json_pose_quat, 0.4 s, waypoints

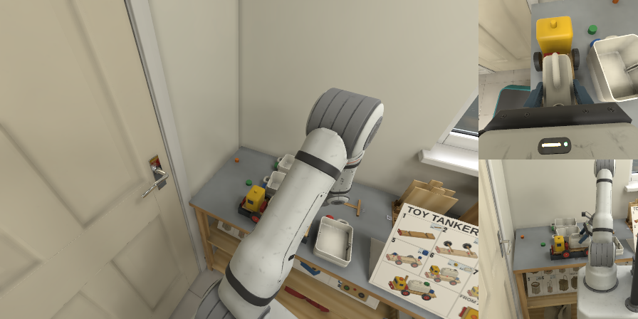R 161 -430 874, 63 10 -77, 16 -99 0, 57. Base. Head -51 39. Camera -23 85 1534, 49 -60 -63, -78 -63 0
{"arm": {"position": [0.161, -0.430, 0.874], "rotation": [0.027, -0.938, -0.076, -0.338], "gripper": 0.057}, "base": [0.000, 0.000, 0.000], "head": [-0.888, 0.680]}

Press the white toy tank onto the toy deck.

{"arm": {"position": [0.161, -0.431, 0.877], "rotation": [0.025, -0.938, -0.076, -0.338], "gripper": 0.046}}
